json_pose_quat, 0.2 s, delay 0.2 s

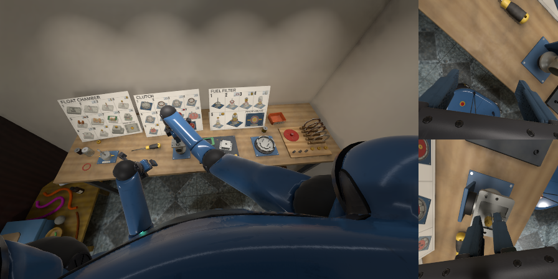R 584 79 158, 0 0 -100, -94 -35 0, 19. L 418 250 174, 37 4 -93, 40 -91 13, 94. Base. Camera 98 -14 864, 53 -11 -84, -21 -98 0
{"right": {"position": [0.584, 0.079, 0.158], "rotation": [0.001, -0.821, 0.570, 0.000], "gripper": 0.019}, "left": {"position": [0.418, 0.250, 0.174], "rotation": [0.023, 0.958, 0.215, 0.188], "gripper": 0.094}, "base": [0.000, 0.000, 0.000]}

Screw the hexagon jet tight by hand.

{"right": {"rotation": [0.000, -0.832, 0.555, 0.001], "gripper": 0.000}}
